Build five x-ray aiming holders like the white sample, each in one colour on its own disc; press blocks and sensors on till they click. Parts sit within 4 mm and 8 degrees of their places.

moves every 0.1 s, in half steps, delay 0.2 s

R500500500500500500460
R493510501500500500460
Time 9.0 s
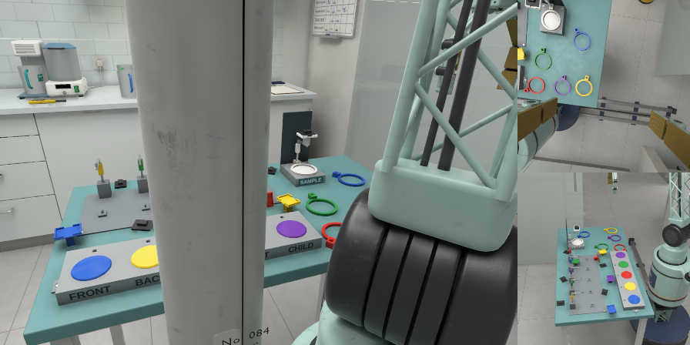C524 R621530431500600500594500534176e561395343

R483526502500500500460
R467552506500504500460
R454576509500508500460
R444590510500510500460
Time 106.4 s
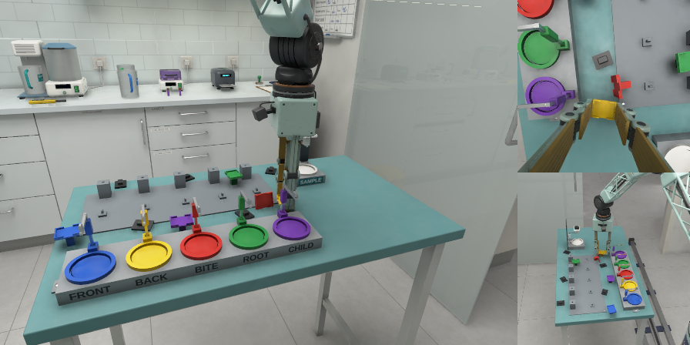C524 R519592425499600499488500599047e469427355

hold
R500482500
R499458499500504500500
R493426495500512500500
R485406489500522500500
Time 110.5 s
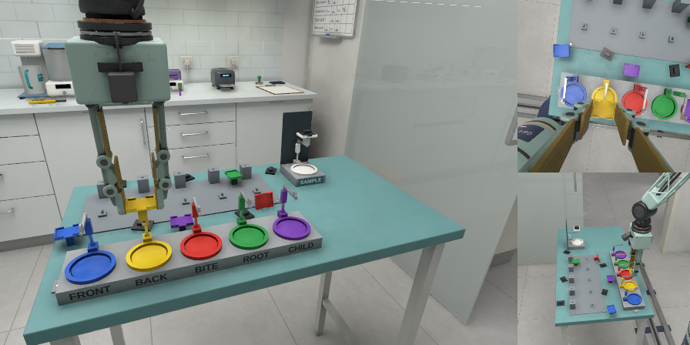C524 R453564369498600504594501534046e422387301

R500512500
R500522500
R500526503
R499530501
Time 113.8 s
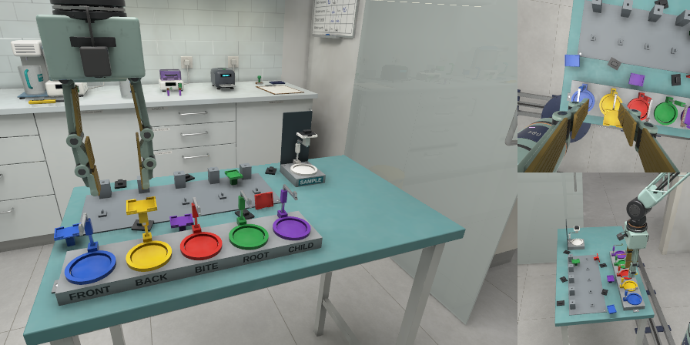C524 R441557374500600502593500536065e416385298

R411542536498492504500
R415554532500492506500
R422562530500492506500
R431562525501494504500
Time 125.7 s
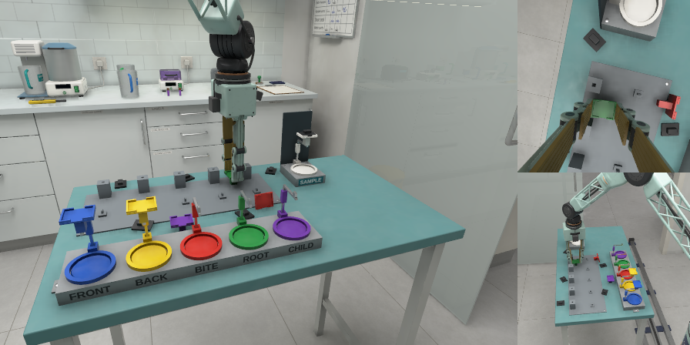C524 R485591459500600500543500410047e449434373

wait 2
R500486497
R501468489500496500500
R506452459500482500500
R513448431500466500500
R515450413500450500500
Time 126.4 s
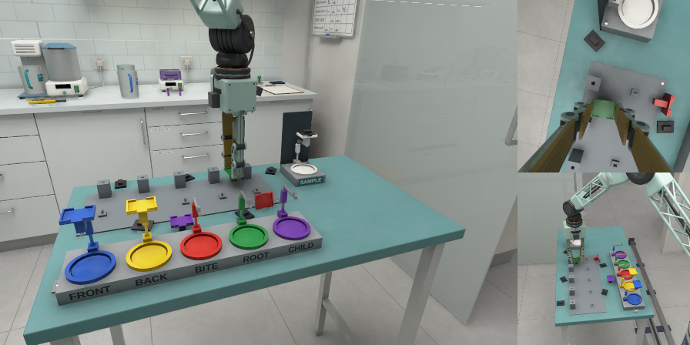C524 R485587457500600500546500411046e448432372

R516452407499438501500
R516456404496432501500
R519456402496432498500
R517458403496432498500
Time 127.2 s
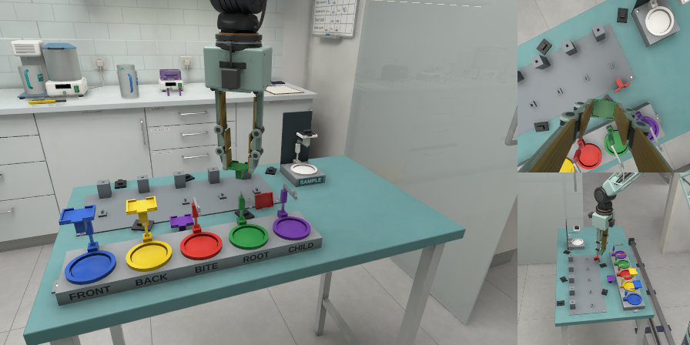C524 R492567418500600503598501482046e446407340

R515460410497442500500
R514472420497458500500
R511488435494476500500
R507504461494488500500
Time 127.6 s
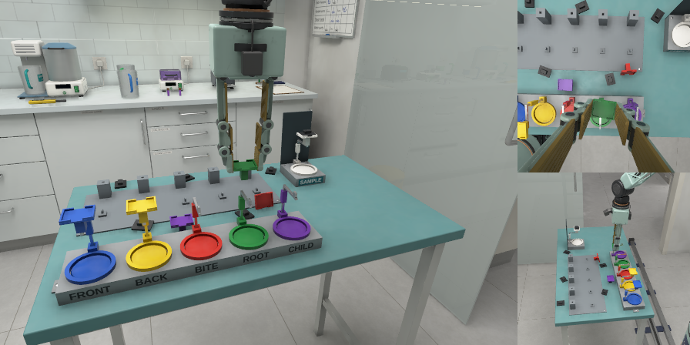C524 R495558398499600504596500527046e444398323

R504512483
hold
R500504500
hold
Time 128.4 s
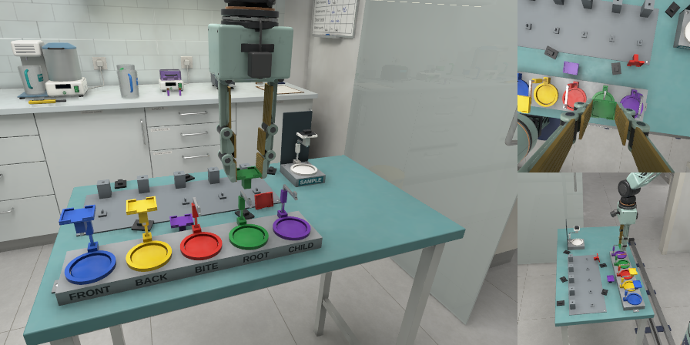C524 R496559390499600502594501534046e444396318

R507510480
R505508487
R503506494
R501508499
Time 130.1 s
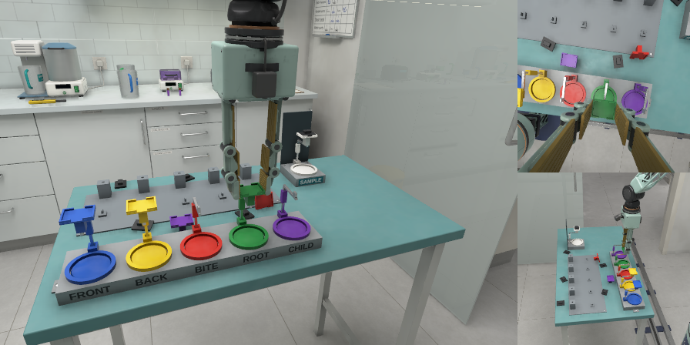C524 R498565385499600503594500534046e447397319

R499518501
R499504501
R499494501
R500486503497500500500
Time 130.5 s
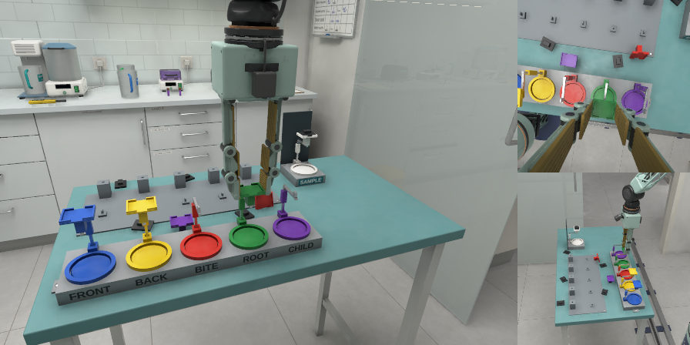C524 R498565385499600502594500534046e447397319

R500486503
hold
hold
hold
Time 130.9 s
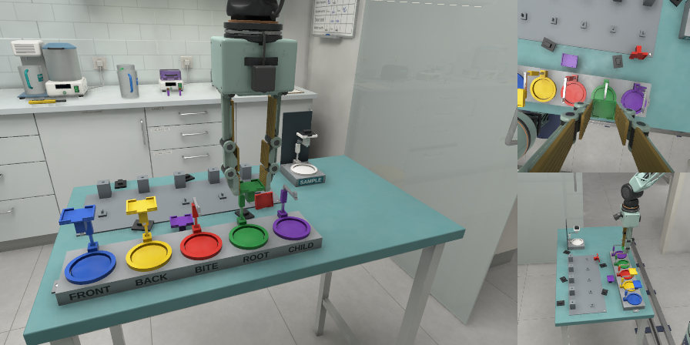C524 R498563386499600501594501534046e446397318

R499508499
R499514499
R500514500
R500506500500500500511
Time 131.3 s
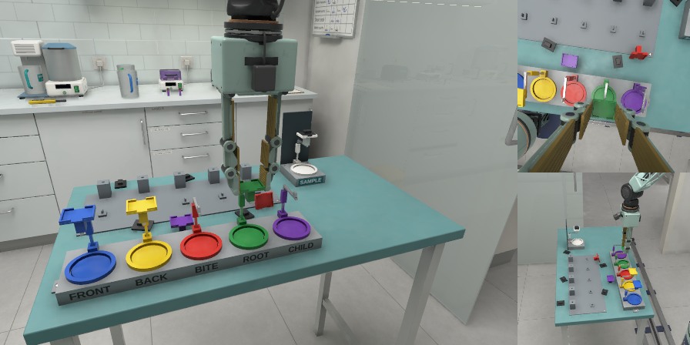C524 R498564386499600501594501534046e446397319

hold
hold
R501504501499500501500
hold
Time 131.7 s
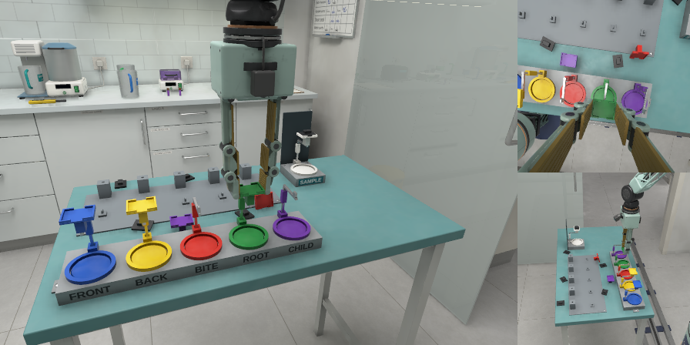C524 R498565386499600501594500534047e447397319

R500498500
hold
R500484500
R501470504
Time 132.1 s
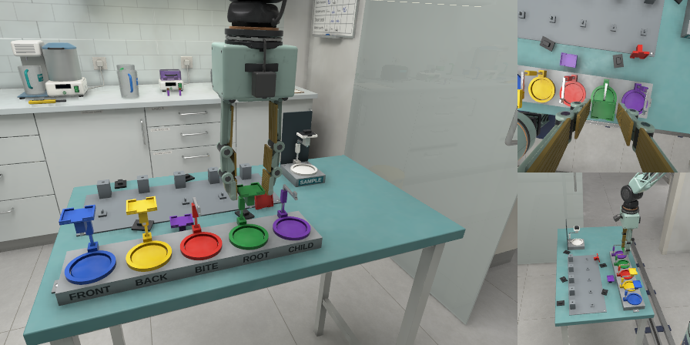C524 R498566386499600501594501534058e447398320

R506458522504500502500
R515458546508498503500
R524468570517498506500
R527486586525496510500
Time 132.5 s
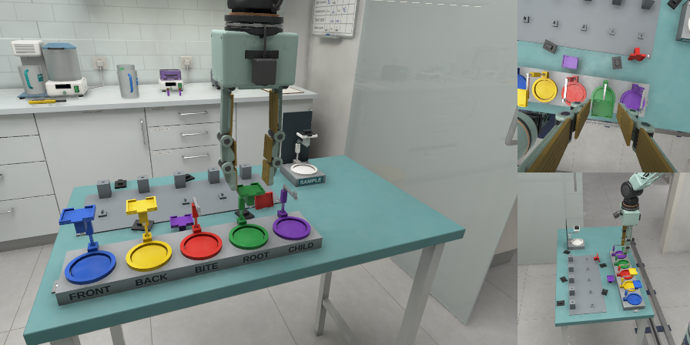C524 R498560388499600502594501534058e445396317

R531512591529496511500
R529536588529496511500
R526560579531496510500
R521574565531496510500
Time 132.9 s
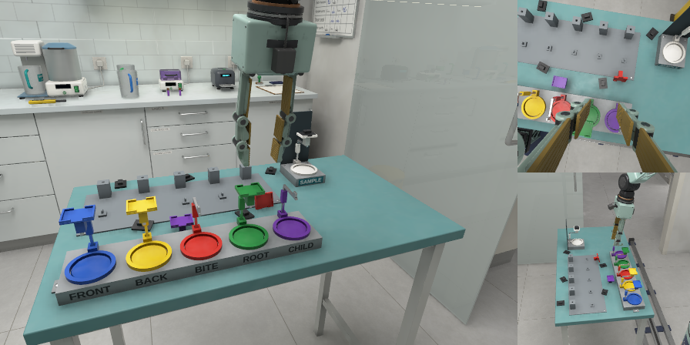C524 R504557404492598516593501537058e451399321

R516582547531498510500
R511586533529498508500
R505576517522498507500
R504562507515500505500
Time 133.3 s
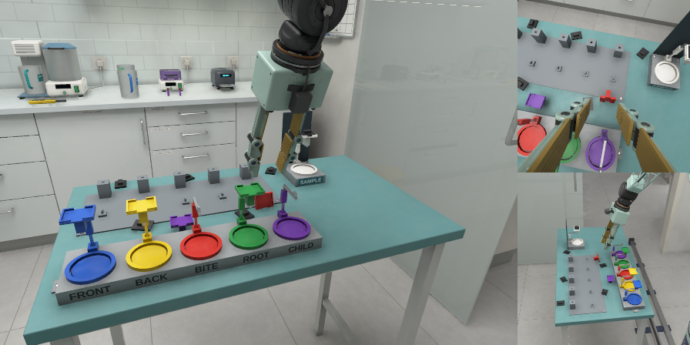C524 R508571419484593533592502540058e465409330

R501542501
R500526500
hold
R500504500501500499500
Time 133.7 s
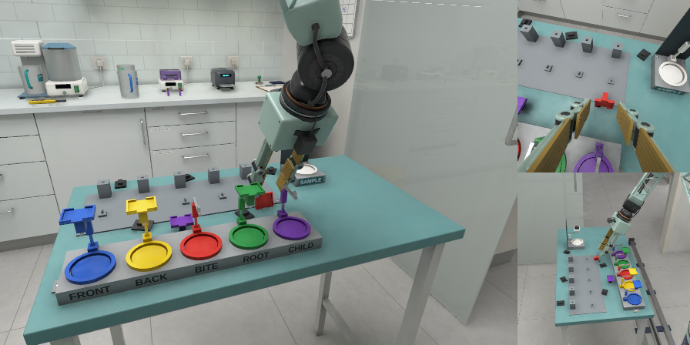C524 R509585421479588543591501541058e475417334

hold
hold
R497516506
R494530514
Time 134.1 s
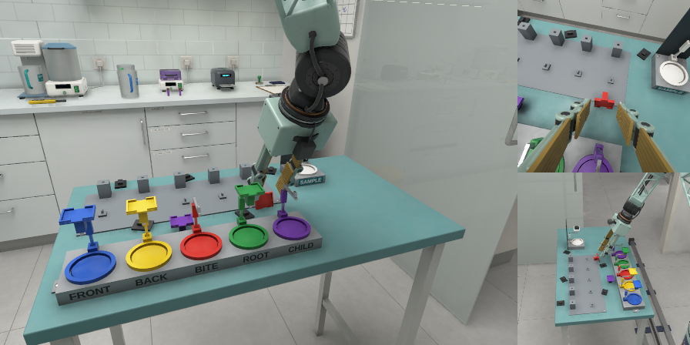C524 R509586422480588544591500541058e475417335

R492540521
R491536519
R494528514
R497516508500502500480
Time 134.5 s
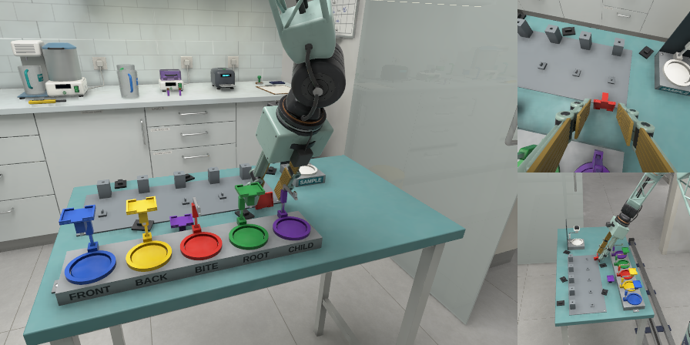C524 R508591424480588544591501541058e477421339

R500504503
R500504503
hold
hold
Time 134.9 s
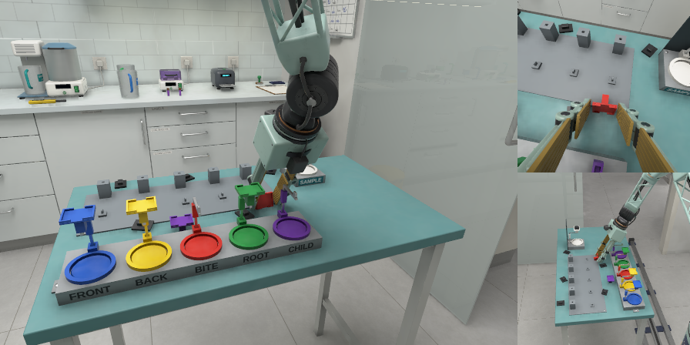C524 R507595426480588544591501540057e478423342

R500500500
hold
hold
R500482500
R499462499499500499500
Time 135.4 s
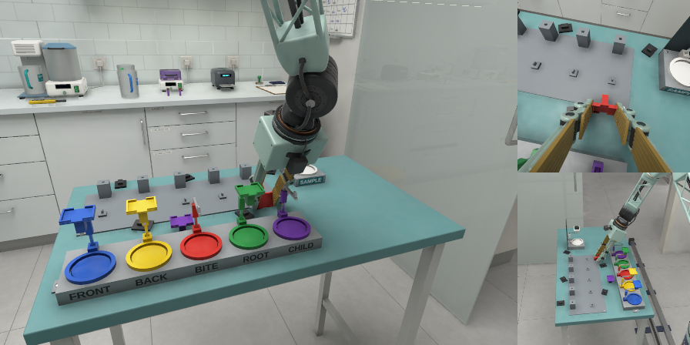C524 R507595426480588544592501540047e478423342

R496446496489500494500
R495440494479500492500
R493436493474500489500
R491440484471500489500
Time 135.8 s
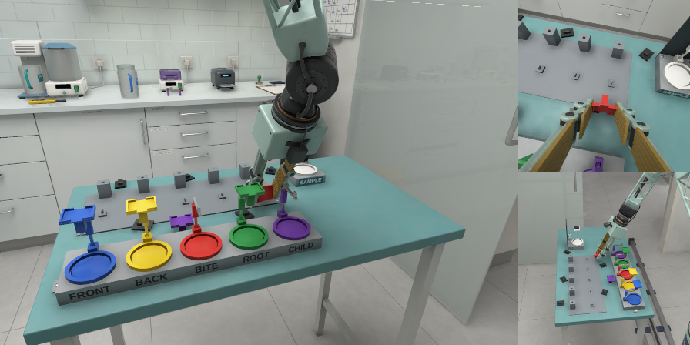C524 R507589426482589542592500540047e474419339

R485448481469502487500
R485452478467502487500
R481450474464502484500
R471450459457502482500
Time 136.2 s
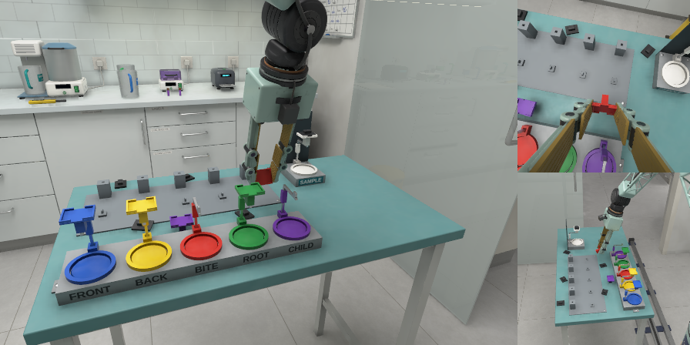C524 R505576423489596524592501539047e461411337

R460448444450502481500
R452456430443502479500
R446466420439502477500
R440476417436502477500
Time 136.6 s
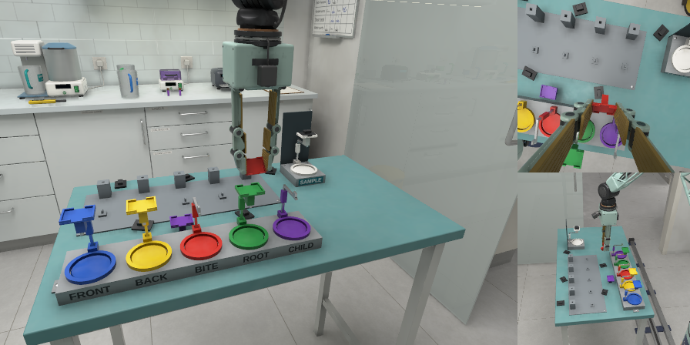C524 R499565414501600497593500538047e449407338

R439480415435504476500
R440486417436504477500
R443488420440504482500
R451496431455504487500
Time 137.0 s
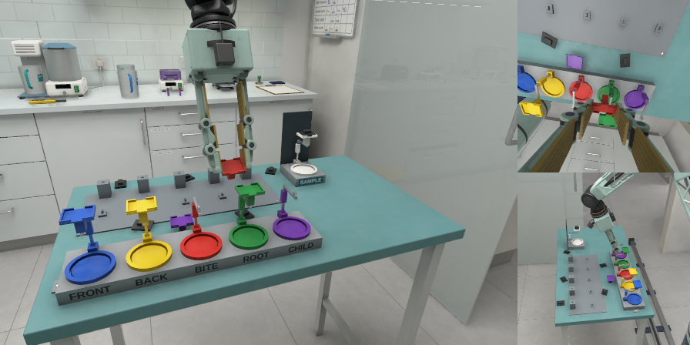C524 R487559397517589458593499536047e437409348

R460506444472504493500
R475514463485502498500
R488516484
R496512496
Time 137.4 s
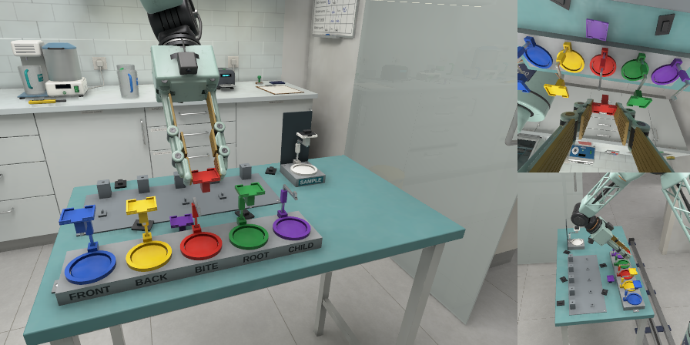C524 R476558382525570433594499535047e431415358

hold
hold
hold
R500506500
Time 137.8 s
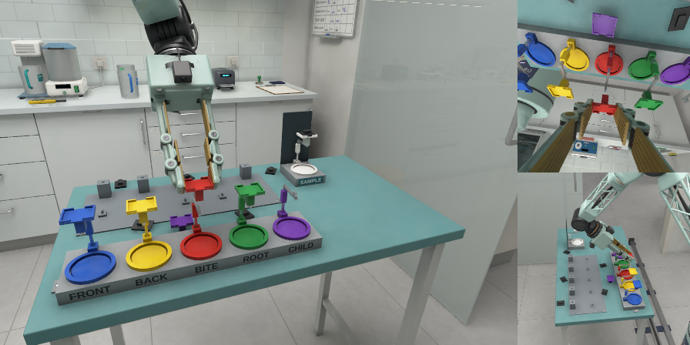C524 R475560380525568431594501534047e431417361

R497512500
R497514500
R497512500501500499500
R500508500
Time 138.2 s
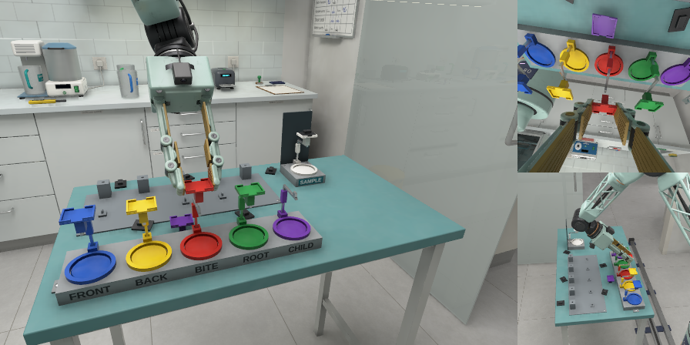C524 R474561380525568431594501534047e431417361

R499506499
R500508500
R500510500
R500510500
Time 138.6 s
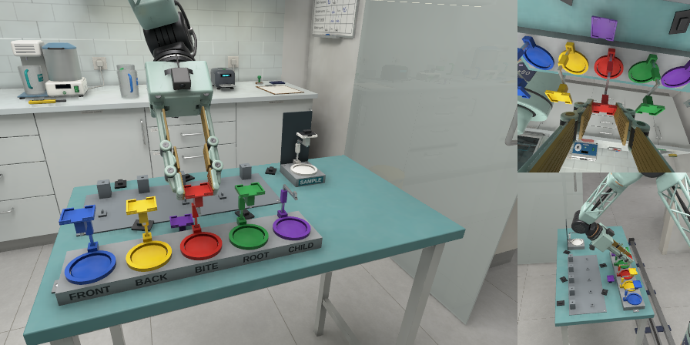C524 R474563380525568431594500534047e431418362

R500510500
hold
hold
hold
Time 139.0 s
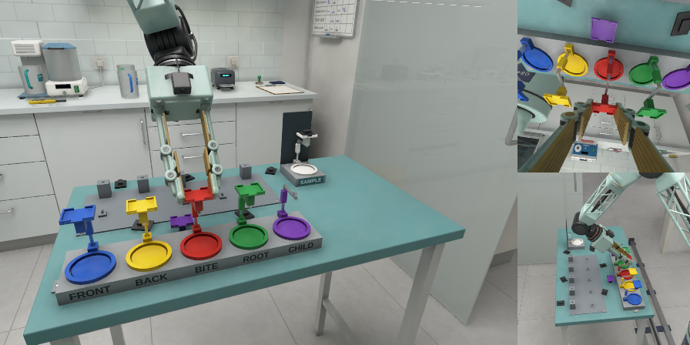C524 R474565380525568431594500534047e431419363

R500510497
R502518496
R500520497
R502524496
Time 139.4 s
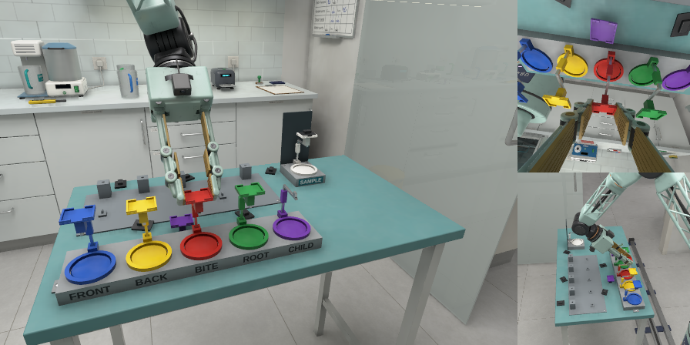C524 R474566380525568431594500534047e431419364

hold
hold
R501512499
R499502501
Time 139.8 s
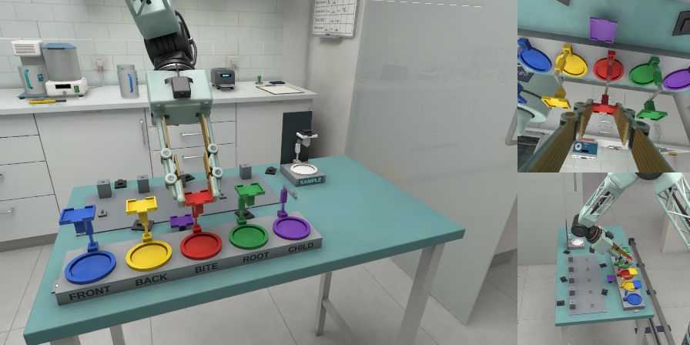C524 R474567380526567430594499534047e431420365

R500492503503500503500
R500484506500500503500
R500486506
hold
hold
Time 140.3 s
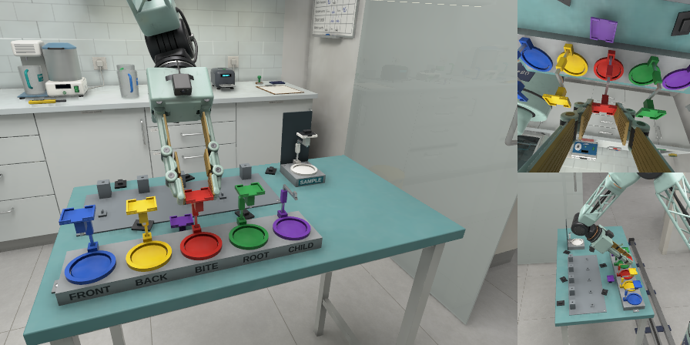C524 R474565380525567430594501534047e431420364

hold
R500508500
R500516500
R500514500
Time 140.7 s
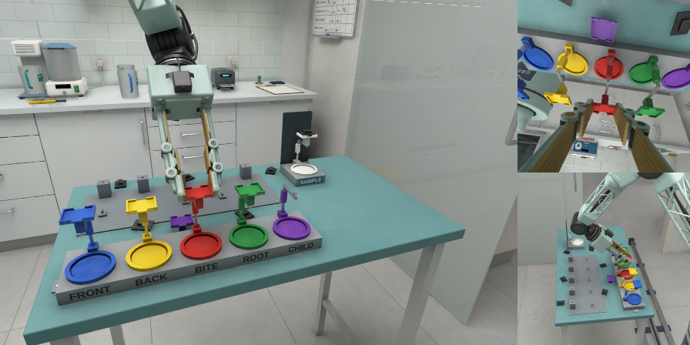C524 R474565380525567430594501534047e431419364

R499506501500500500511
hold
R499502501501500501500
hold
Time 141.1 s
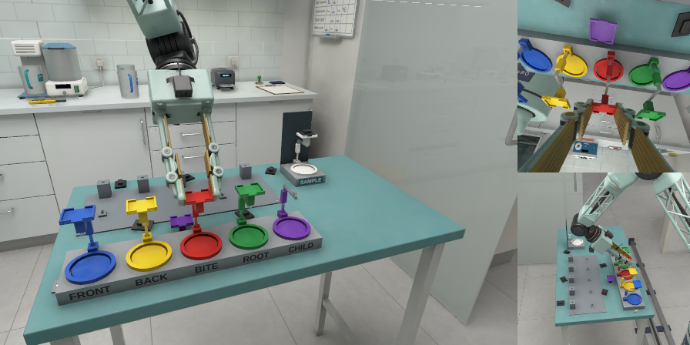C524 R474567380525567430594500534047e432421365

hold
hold
R500498500
R500480500
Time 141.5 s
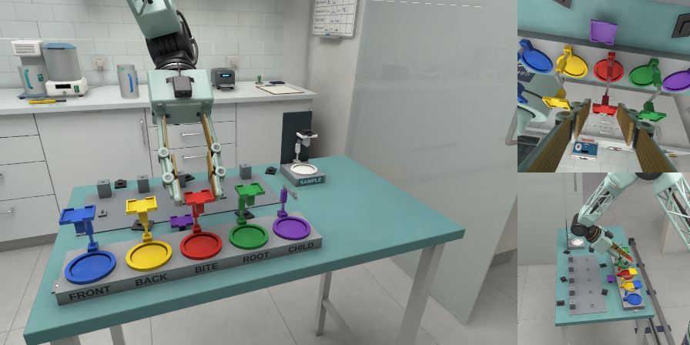C524 R474567380525567430594501534058e432420365

R499462501503500500506
R489452515515500505500
R477460532531502513500
R461492552549504518500
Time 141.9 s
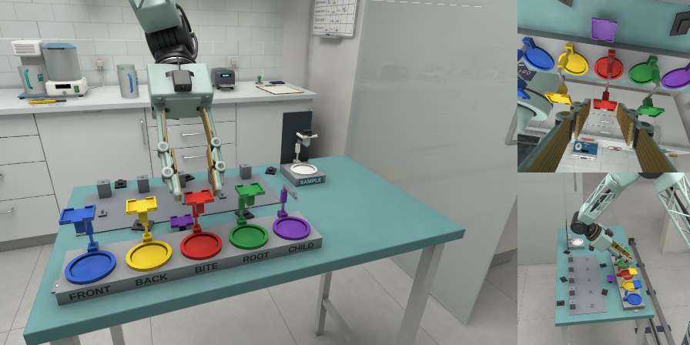C524 R474563381525568431594500534058e431418362

R453528567561504523500
R457554563564504523500
R468566551564504523500
R476570536559504520500
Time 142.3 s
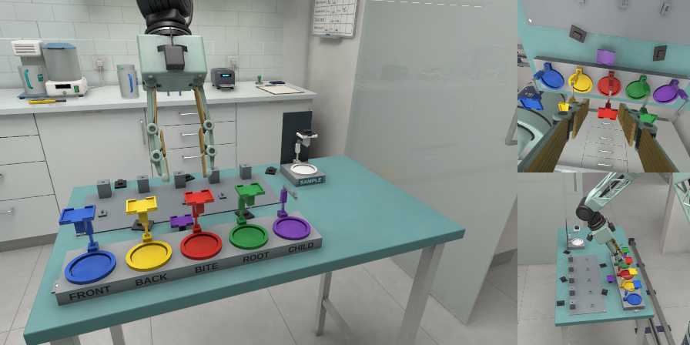C524 R466561391515588455594501533064e428406346

R485566522550502516500
R494556511536502513500
R500538503520502507500
R500522500
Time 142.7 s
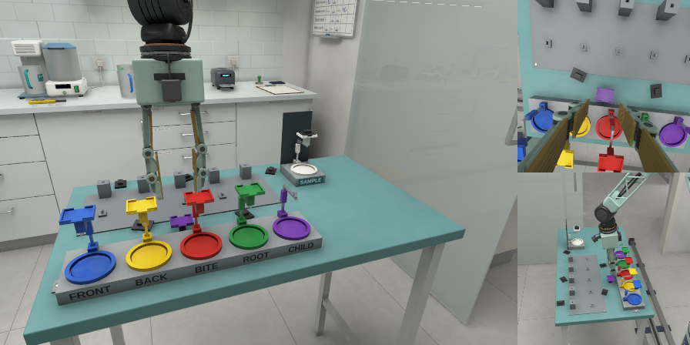C524 R461575399503600491595500532064e431401336

hold
R500502500
hold
hold
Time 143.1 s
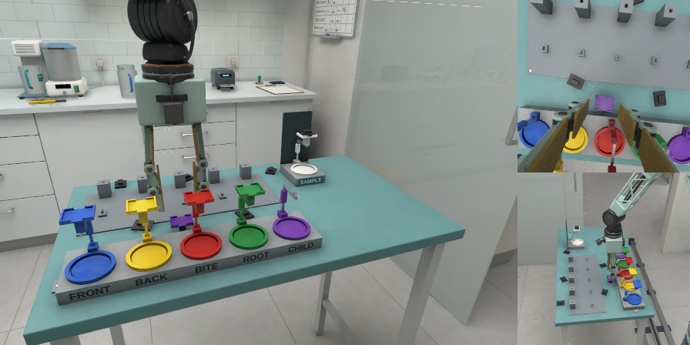C524 R461581399500600499595500531064e433401336

R500518500
R500536500
R500546503
R500542500
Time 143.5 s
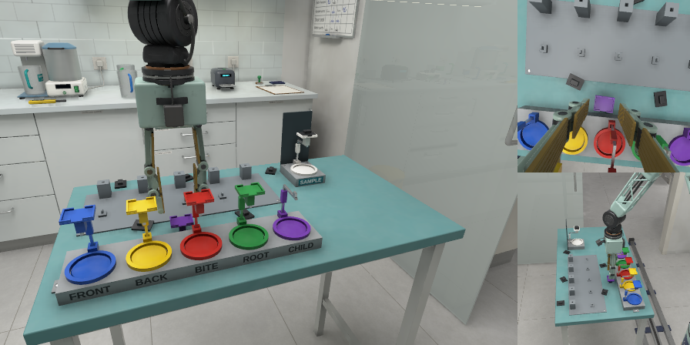C524 R461583399500600500595500531064e434402336

R500532500
R499520499501500501474
R499508499
R500502500
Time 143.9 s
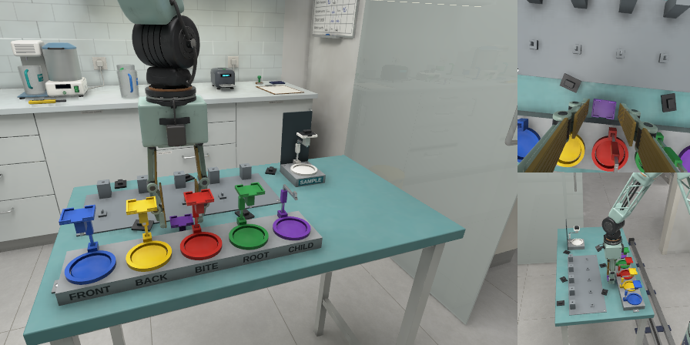C524 R461591400499600499595501531064e437406343

hold
hold
hold
hold
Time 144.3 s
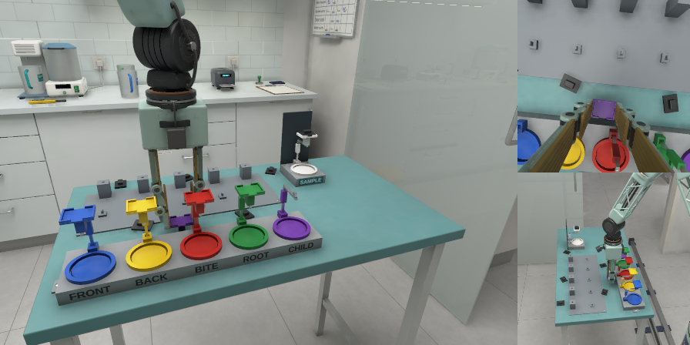C524 R461592400499600500595501531047e437407344

hold
R501482499
R503460500
R507430499
R517412501500498500500
R533402497500498500500
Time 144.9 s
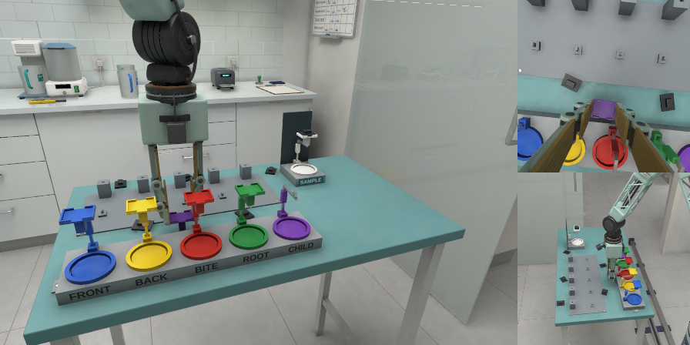C524 R461588400499600500595501531046e436405340

R551410499
R569426499499498501500
R585440498500498500500
R596458499
